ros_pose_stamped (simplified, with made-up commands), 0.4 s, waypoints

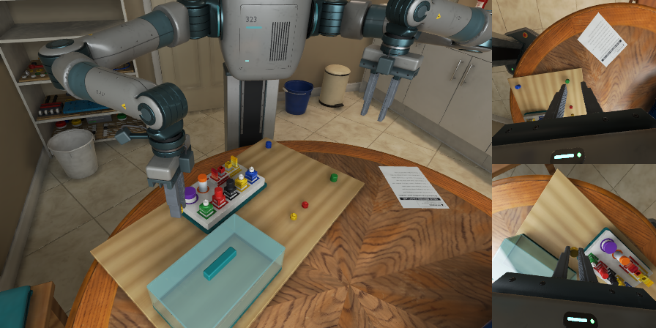R 635 -313 879, 1 0 -100, -95 31 -1, 20. L 480 225 1010, 0 0 -100, 77 64 0, 36. Camera 1129 -252 1382, -78 15 -61, 17 99 3
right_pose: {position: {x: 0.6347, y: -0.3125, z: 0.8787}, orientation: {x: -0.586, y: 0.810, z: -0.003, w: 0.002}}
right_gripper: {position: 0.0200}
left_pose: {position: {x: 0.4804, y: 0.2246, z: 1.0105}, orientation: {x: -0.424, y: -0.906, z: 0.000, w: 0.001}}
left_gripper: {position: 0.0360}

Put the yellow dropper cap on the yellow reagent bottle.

right_pose: {position: {x: 0.5541, y: -0.2105, z: 0.8903}, orientation: {x: -0.913, y: 0.408, z: 0.002, w: 0.001}}
right_gripper: {position: 0.0102}
left_pose: {position: {x: 0.4808, y: 0.2244, z: 1.0103}, orientation: {x: -0.424, y: -0.906, z: 0.000, w: 0.001}}
